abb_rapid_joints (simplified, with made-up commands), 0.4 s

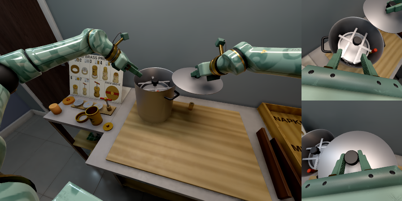R joints 114 13 -118 74 -100 32 26, 671 12 1122, 60 45 -65, 60 -80 0, 35. L joints 92 62 -81 92 -94 64 -37, 589 283 1121, 48 -50 -72, -72 -69 1, 54. Torso joints 366. Base. Camera 134 31 1408, 68 27 -68, 37 -93 0
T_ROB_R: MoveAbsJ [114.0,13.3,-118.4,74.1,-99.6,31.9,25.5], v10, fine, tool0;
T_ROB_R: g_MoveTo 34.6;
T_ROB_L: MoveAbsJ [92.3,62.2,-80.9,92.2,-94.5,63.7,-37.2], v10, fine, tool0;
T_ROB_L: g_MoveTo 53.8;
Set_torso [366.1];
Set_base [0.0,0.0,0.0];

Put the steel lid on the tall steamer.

T_ROB_R: MoveAbsJ [111.0,-0.8,-115.1,62.4,-96.6,34.6,22.0], v300, fine, tool0;
T_ROB_R: g_MoveTo 24.8;
T_ROB_L: MoveAbsJ [90.0,71.8,-76.5,86.4,-78.2,72.7,-67.0], v300, fine, tool0;
Set_torso [366.9];
